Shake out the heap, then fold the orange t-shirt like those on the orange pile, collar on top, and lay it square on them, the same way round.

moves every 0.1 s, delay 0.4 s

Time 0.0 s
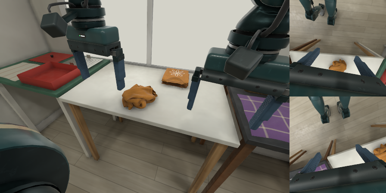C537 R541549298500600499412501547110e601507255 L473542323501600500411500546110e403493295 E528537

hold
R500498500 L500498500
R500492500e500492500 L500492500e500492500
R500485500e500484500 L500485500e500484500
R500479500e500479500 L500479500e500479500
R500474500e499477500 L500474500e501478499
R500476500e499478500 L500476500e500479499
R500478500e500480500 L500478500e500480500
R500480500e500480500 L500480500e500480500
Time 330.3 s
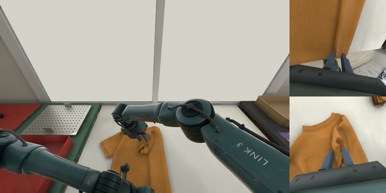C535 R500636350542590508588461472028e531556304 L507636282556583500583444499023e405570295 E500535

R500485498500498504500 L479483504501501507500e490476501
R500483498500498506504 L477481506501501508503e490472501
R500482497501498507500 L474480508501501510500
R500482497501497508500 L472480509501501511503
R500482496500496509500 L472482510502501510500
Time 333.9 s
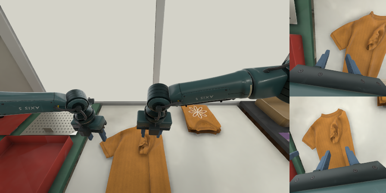C535 R505605329495598519600506499047e579530306 L450616336507599509599494485051e389536289 E500535

R481507478497500499500 L496506508499500500500
R480508477497500498500 L496506508499500500500
R480508477497500498500 L496506508499500500500
R481508477497500498500 L497507508499501500500
R481508477497500498500 L497507508498501500500
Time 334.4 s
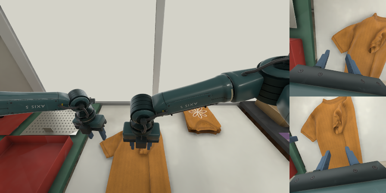C535 R495608317497599514600503499047e568532308 L448619340507600507599494484051e391538290 E500535

R481509478 L497507507
R482509479498500499500e475503499 L497507506499500500500
R483509480497500498500e477505499 L497507506499500500500
R484509481e477507498 L497507505499500500500
R485510483498500499500 L498508504499500500500
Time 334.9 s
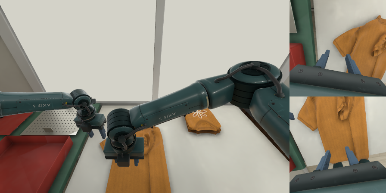C535 R484613305501600510600499499047e555535309 L446623344507600504598493483051e393540292 E500535

R486511484498500499500 L499509503
R487512485498500499500 L499507503499500500500
R487514485498500499500 L499508502
R487515485498500499500 L499509502499500500500
R487517485498500499500 L499509502
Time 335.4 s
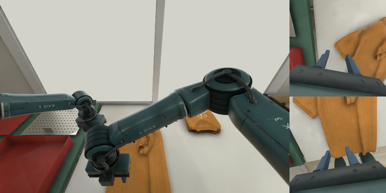C535 R475618295504600505600496499047e543539308 L445627347507600502598493483051e395543294 E500535

R488517486498500499500 L499509502499500500500
R489518487 L499509501
R490518489499500499500 L500509501
R492516491 L500509501
R495515494499500500500e496520496 L500510501
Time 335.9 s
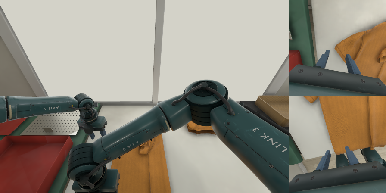C535 R468627287506600502600494499047e533546306 L444632348507600500598493484051e397546295 E500535

R497513497e501524497 L499510500
R498512499e501520497 L500509500499500500500
R499512499e500515497 L500509500
R500512500e501515497 L500509500
R500511500e503512498 L500509500
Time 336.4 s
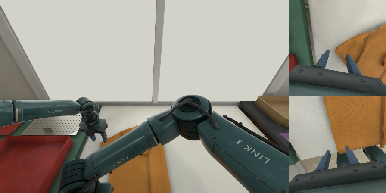C535 R465636283507600500600493499047e528555303 L444637348507600499598493483051e398548296 E500535

R500510499 L500509500
R500509499 L500508500
R499507499 L500507500
R499505500 L500505500
hold
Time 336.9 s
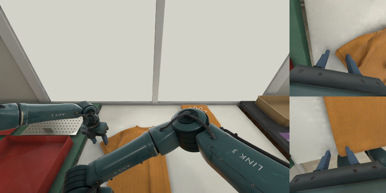C535 R464642282507600500600493499047e529562302 L444642348507600499598492483051e400551297 E500535

hold
L500503500500500500500
hold
hold
hold
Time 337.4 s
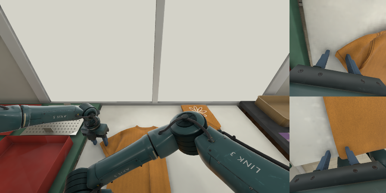C535 R464644282507600500600493500047e528563301 L444644348507600499598493484051e400552297 E500535

hold
R501501500500500500495 L501502500500500499495
R503502501500500499489e503507499 L502502500500500499488
R504502501 L504502499
R505502500500500498491 L506502498499500498493
R505502500 L506502498
R504502500500501498493 L505502499500501498492
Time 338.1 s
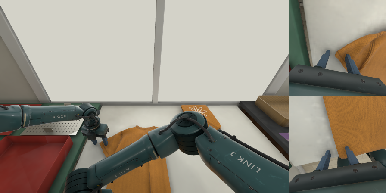C535 R465644282507600500600493500039e529564301 L444644349506600499598493484040e400552297 E500535

R505502500 L506502499500501498500
R505502500500500498493 L506502499499500498493
R505502500 L506502499499500498500
R504502500500500499493 L506502499500501498492
R505502500499500499500 L506502498500501498500
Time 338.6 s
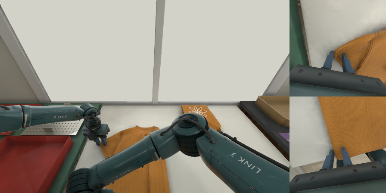C535 R466644282508600500600492499025e530565301 L446644348508600499598492484027e401552297 E500535

R504502500499500499496 L504502499500500498495
R503502501500500498500 L503502499
R502503501 L502502499499500499495
R502503501500500499495
R503503501500500499500
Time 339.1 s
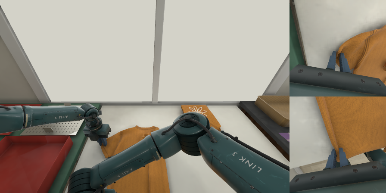C535 R468644282510599500599490499007e530565302 L448644348511599499598489484006e401553297 E500535

L500503499
R501503500
hold
hold
hold
hold
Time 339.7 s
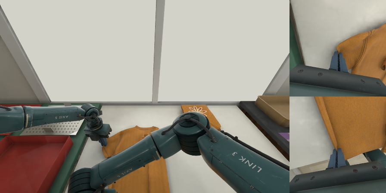C535 R469644282512599500599488499003e530564302 L449644348512599498598488484003e401553298 E500535

R501501500500500501500 L500499499
R501500500500500502500 L500495499500499501500
R501499500500500503500 L500492500501498502500
R500498500500500503500 L501490501501498502500
R500497500500500503500 L502489500501499503500
R501496500500500503500 L503489500501499503500
R502496500500500503500 L504488500501499503500e503488503
R502496500500500504500 L505488500501498503500
